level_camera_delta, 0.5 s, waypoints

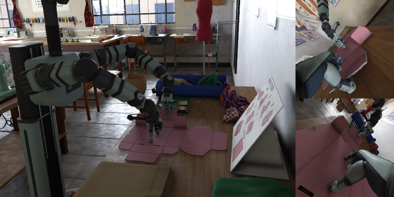R 10 565 1243, 3 100 2, 35 -3 94, 57, tips 12 -10 103, 13 82 105, 5 37 63, -8 34 56. L 69 543 1465, -2 97 -26, 14 26 96, 30, tips 13 -10 91, 13 -69 92, 5 -36 63, -9 -34 56. Base. Camera 577, -1 29 96, 100 4 0

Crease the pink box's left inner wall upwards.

R497513498500500501485t502505501i500493501m500500500r500500500 L479419420499500501499t500500500m500500500r500500500
